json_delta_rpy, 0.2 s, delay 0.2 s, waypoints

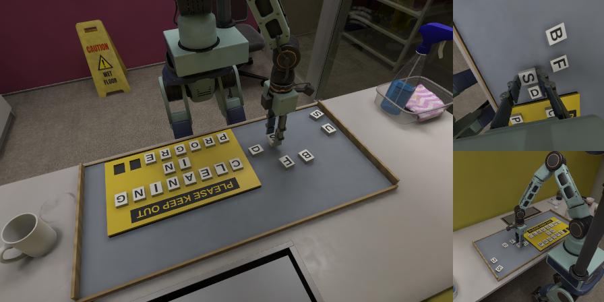R 397 133 819, 0 0 -100, 100 1 0, 41. Base. Camera 904 -190 1400, -64 20 -74, 33 94 -4

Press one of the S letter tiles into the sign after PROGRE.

{"arm": {"position": {"x": -14.6, "y": -84.0, "z": 16.8}, "rotation": {"roll": 0.1, "pitch": 0.3, "yaw": 0.0}, "grip": 0.22}, "base": {"forward": -0.4, "left": 0.4, "turn_left": 0.0}}
